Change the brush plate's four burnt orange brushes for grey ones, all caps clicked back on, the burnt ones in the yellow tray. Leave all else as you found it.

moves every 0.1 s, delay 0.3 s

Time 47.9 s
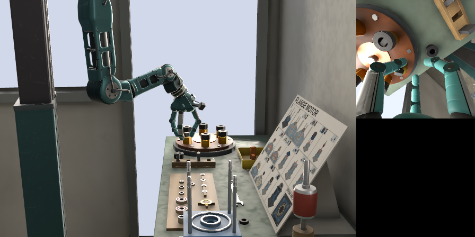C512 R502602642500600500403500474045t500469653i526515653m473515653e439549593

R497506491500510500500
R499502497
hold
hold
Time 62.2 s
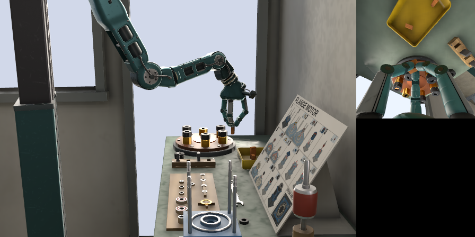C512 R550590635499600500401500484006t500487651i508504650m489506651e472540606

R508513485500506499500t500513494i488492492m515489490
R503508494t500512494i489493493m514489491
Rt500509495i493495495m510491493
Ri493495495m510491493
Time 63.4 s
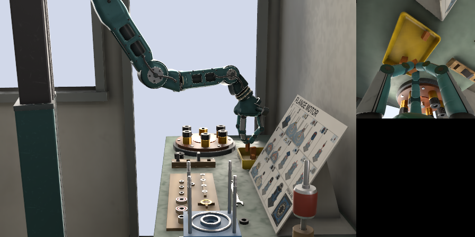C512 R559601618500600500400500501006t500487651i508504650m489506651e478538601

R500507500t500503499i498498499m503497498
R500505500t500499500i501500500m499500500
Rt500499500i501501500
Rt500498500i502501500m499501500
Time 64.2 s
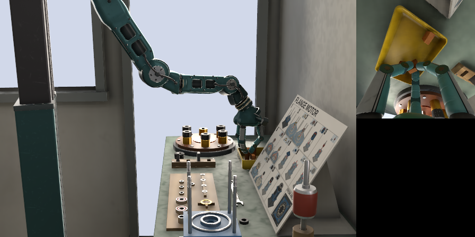C512 R559609618500600500400500501010t500485652i509505650m488507652e479537602

R500493500t500496501m496502501
R500488500i504502502
R499485500t500501501i500500501m500500501
R489486499500502500500t500502500i499499500m501499500
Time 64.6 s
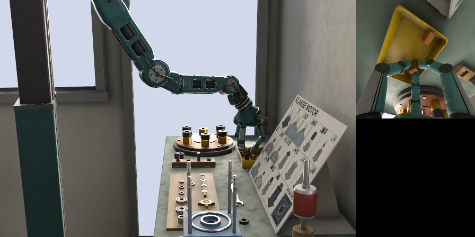C512 R559609618500600500400500501025t500478652i516509651m482510652e479537602

R476489497500505500500t500507498i492495497m508495497
R464493495500508500500t500501500i499500500m501499500
R456496494500510500500t500506498i493496497m507496497
R451498494500511501500t500499501i502501502m498501502
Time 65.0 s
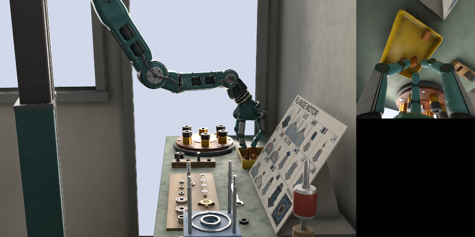C512 R557603618500600500400500502028t500478653i519511652m481511653e476539601

R450499494499512501500i502501501m498501501
R451501493499512501500
R451502493500512501500
R451502493500512501500
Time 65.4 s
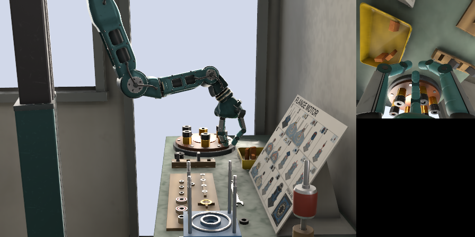C512 R539601616501600500401500516016t500483651i513508651m486508651e459545598

R452501493500511501500
R453502494500511501500
R456502495500512500500
R466502496500510500500
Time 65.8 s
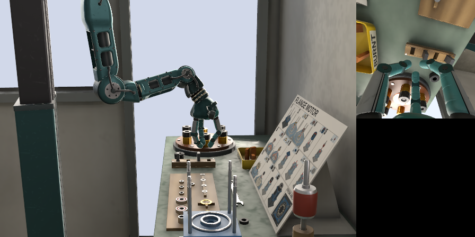C512 R518601613500600500406500533023t500480653i517510652m483510652e441548592

R478501497500507501500
R490501498
R497501499
hold
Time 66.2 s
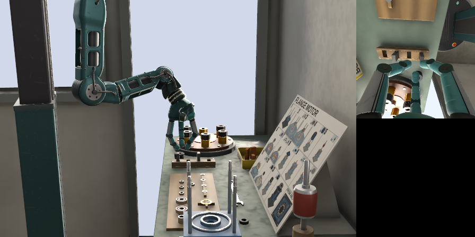C512 R500601611501600500412501548023t500480653i517510652m483510652e427548585

hold
R500505500
R500510500
R500512500
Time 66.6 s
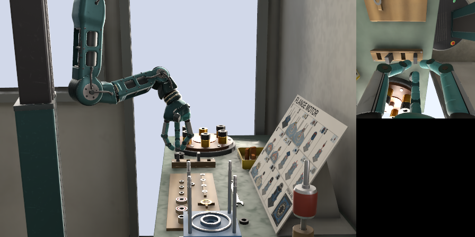C512 R497602610500600500414500551023t500480653i517510652m483510652e426548584

R500512500t500503500i498499500m502499500
R500510500t500505500i496498500m504498500
R500506500t500505500
R500503500t500505500i496498500m504497500
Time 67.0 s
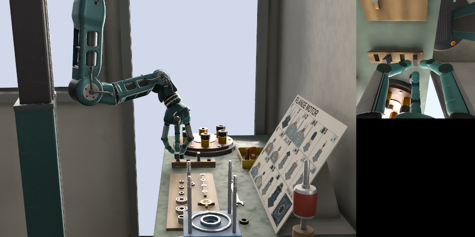C512 R497605610500600500414500551023t500480653i517510652m483510652e426548584

Rt500502499i498499499m502499499
Rt500507497i491495496m509495496
Rt500512494i485491491m515491491
R500499500t500515492i481489488m518490489
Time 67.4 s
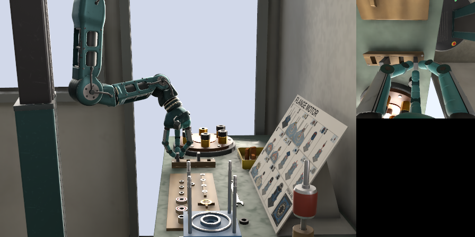C512 R497608610500600500414500551014t500486653i513508652m486508653e426548584

R500494500m514492491
R500488500t500509495i489493493m506496496
R500484500t500508496i489493494m505497497
R501482502i490493494
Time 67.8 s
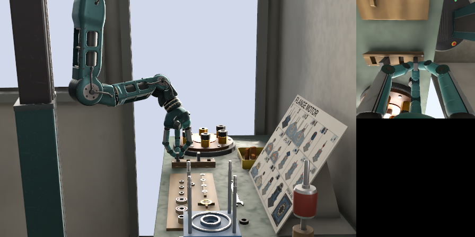C512 R497608610500600500414500550006t500488652i511506651m492504650e426548584

R505476513
R509472526
R514475539t500509495i489493493m507496496
R517481548501500501500t500508496i490493494m506497497
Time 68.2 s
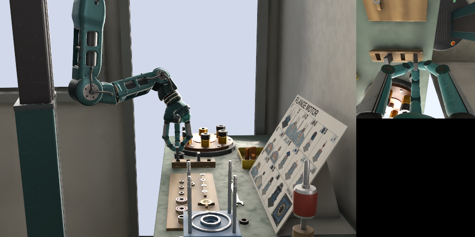C512 R497602610500600500414500551006t500488652i511506652m492505650e426548584

R518485552
R518488553502500500500
R518490553i490493494m506496496
R518492552i490493494
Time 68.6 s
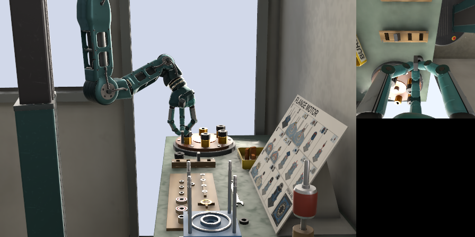C512 R503592626500600501414500551006t500488652i511506651m492505650e439549592

R518495552502500500500t500510495i488492493m508495495
R519497553t500511494i487490491m509494494
R519499554502500500500t500513493i485489490m511493493
R518502553i485489490
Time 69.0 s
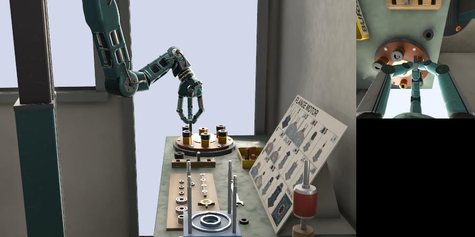C512 R511587648500600502414499551006t500488652i511506651m492505650e453545608

R517507551502500500500i485489490
R516511546i485489490m511493493
R511514532i485489490m511493493
R506515517i485489490m511493493
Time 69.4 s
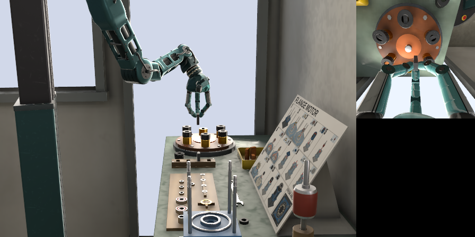C512 R519587672500600504414498551006t500488652i511506651m493504650e464536626

R502510505i485488490m510493493
R500503501i485488490
Rt501511495i488490492m508495495
R500500499501500500500t501508496i491491494m505496497
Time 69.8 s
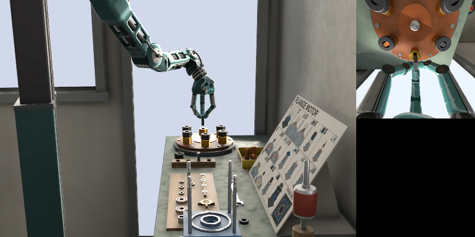C512 R524593686499600505414497551006t500488652i511506651m493504650e471525639

Ri491491494m505496497
Ri491491494m505496497
Ri491491494m505496497
R500501497i491491494m505496497
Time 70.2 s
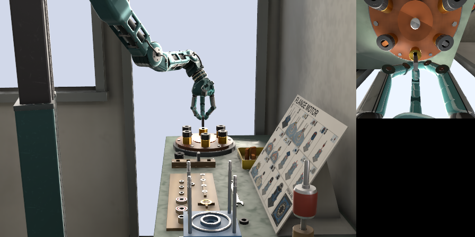C512 R524593686500600506414497551006t500488652i511506651m492504650e471525639

R500501495i491491494m505497497
R500503496i492491494m504497497
R501505499t501508496i492491494m504497497
R501507500t501508496i492491494m504497497
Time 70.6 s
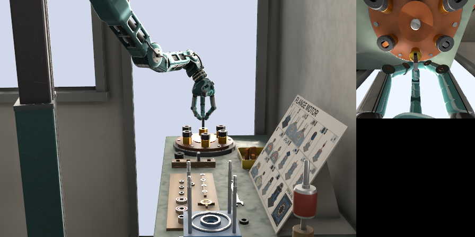C512 R524594685500600506414497551006t500488652i511506651m492505650e471526638

R500508500t501509496i491491494m505496497
R500510500i491490494m505496497
R500513500t501509495i490490493m506496496
R500513500t501509495i490490493m505496497
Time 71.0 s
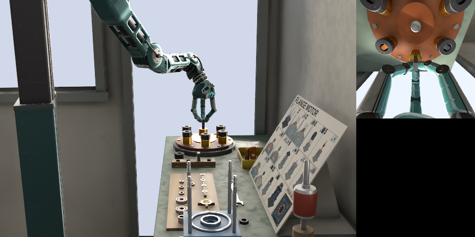C512 R524596685500600506414497551006t500488652i511506651m492505650e471526638

R500512499t501509495i491490493m505496497
R500508499t501511494i489489492m507495495
Rt501513493i486487490m511493493
Rt501514492i485486488m513491491
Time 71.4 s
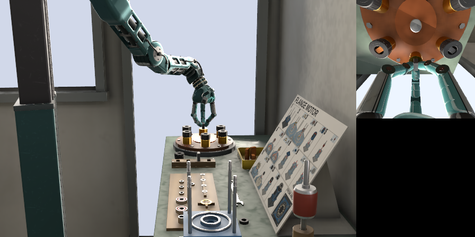C512 R524601685500600506414497551006t500488651i511506651m492505650e472524639

Rt501514492i485486488m513491491
Rt501511495i488489492m510494494
Rt500504498i496496498m503498498
R500502497t500499500i501500500m499500500
Rt500499500i501501500m499501500
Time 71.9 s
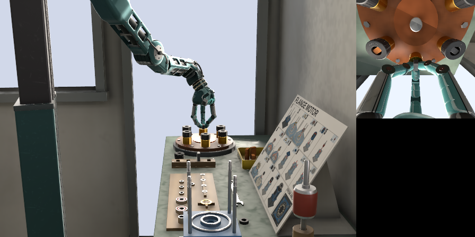C512 R524602686500600506414497551006t500488651i511506651m492505650e473523640

R500500497t500498500i502501500m498501500
R500498497t500497500i502501500m498501500
R500495498t500493500i505503500m495503500
R500489500t500491500i507504500m492505501
R499483498t500496500i503502500m494503501
R494482487500498499500t500494501i506503501m492505502
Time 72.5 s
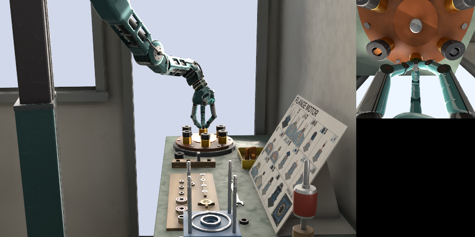C512 R524602685500600506414497551012t500485652i513508651m489507651e473524640

R488484474499495499500t500490501i509505501m490506501
R482486462499492500500
R478489454499490500500
R476493450498489500500
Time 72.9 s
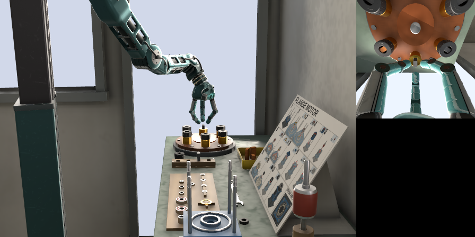C512 R524596683500600506413497550027t500478652i519511652m481511652e470529635

R477497450498488500500
R477501451498488500500
R477506451498488500500
R478512452498488500500
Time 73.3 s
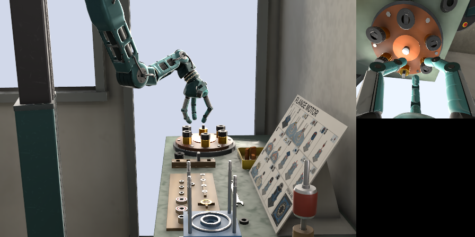C512 R515591665500600504407499538046t500469653i527516652m473516652e458542617

R479518455499488500500
R482527462499488500500
R486534471498489500500
R492531484498491500500
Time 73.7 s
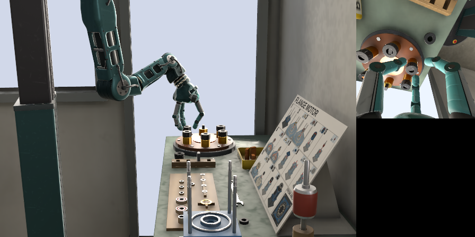C512 R505593644500600502402500520047t500468653i527516652m473516652e444548598

R497522494499494500500
R500512499500497500500
hold
hold
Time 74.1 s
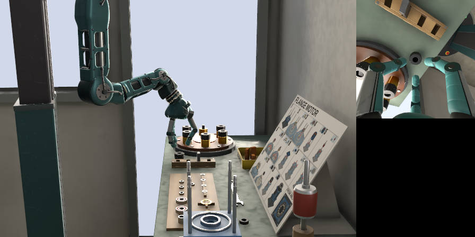C512 R498606631500600500400500504047t500468653i527516652m473516652e433548587

hold
R500506501
R501512501
R501515501
